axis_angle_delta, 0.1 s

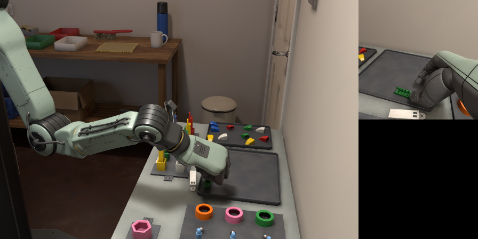R 678 167 50, -11 49 -87, 98 22 0, 11, tips 19 35 149, 21 77 150, 8 52 90, -13 48 80. Base. Camera 1019 -648 617, -43 80 -42, 88 48 1

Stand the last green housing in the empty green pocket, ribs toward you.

position: 0.0 0.3 -0.2; rotation: -0.22 -0.97 0.12 0.1; gripper: 1.1; thumb: 0.0 0.0 0.0; index: 0.0 0.0 0.0; middle: 0.0 0.0 0.0; ring: 0.0 0.0 0.0
base: 0.0 0.0 0.0
